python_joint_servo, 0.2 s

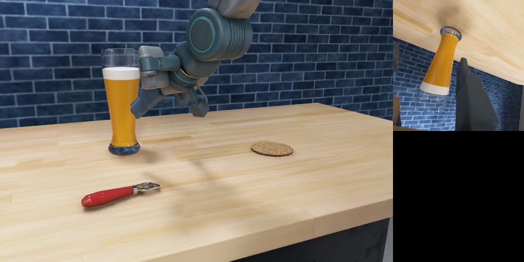R joints -22 54 97 0 -26 -1, 749 289 123, 76 30 -58, -38 93 -1, 90. Torso joints 360. Camera 56 470 269, 88 -39 -26, -40 -92 1
arm.servo_j([-0.383, 0.934, 1.695, 0.004, -0.446, -0.012])
arm.gripper.move(0.090)
torso.move(0.360)

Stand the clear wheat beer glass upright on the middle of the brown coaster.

arm.servo_j([-0.387, 0.987, 1.628, 0.016, -0.466, -0.023])
